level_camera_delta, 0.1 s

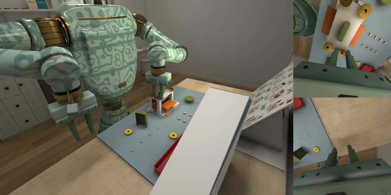R -212 291 321, 0 100 0, -73 0 -69, 34. L 37 330 595, 0 100 -1, 87 -1 -50, 23. Base. Camera 450, -3 49 87, 100 7 0

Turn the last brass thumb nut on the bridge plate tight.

R500500500 L500500500500527500477 B500500500
